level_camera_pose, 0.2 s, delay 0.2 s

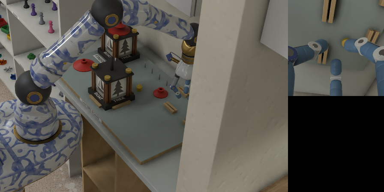R 203 1059 1370, -1 100 0, 96 1 28, 28, tips 0 -22 147, 19 11 146, -19 11 147. Base. Camera 1173, 3 62 79, 100 -5 0
R551765592499600500596501528028t500500500i500500500m500500500 B500500500

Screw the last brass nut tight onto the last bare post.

R560778592500600500589500546028t500501500
